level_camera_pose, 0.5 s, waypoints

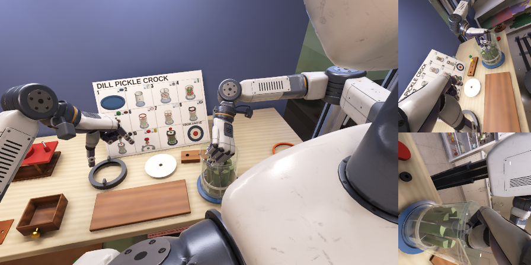R 24 491 451, -54 83 -17, 33 2 -94, 0, tips 15 42 124, 17 52 125, 7 45 63, -10 43 56, -22 42 51. L -245 404 423, 0 100 1, -70 0 -71, 71, tips 16 12 123, 15 -105 124, 6 -44 74, -10 -40 66, -21 -39 60. Base. Camera 621, -1 63 78, 100 2 0
R506623363446583483533502406000t500500500i500500500m500500500r500500500l500500500 L439601356500600501430500429071t500500500i500500500m500500500r500500500l500500500 B500500500

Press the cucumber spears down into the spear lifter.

R507623363444580477540501408000t501512496i502488496r499500500 Li501500500m500501499
